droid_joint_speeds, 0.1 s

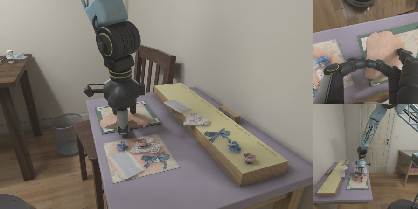R joints -8 50 -18 109 48 32 -138, 672 -15 11, -1 17 -99, -1 98 17, 0, tips 0 -10 157, 30 95 176, 0 8 158, -30 95 176. Torso joints 557. Base. Camera 708 -638 373, 10 90 -42, 99 -10 1

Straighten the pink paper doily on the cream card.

[0.01, 0.00, 0.00, 0.00, -0.01, 0.00, -0.01, 1.00, 0.000, 0.000, 0.000, 0.000, 0.000, 0.000, 0.000, 0.000, 0.000, 0.000, 0.000, 0.000, 0.000, 0.000, 0.000, 0.00]
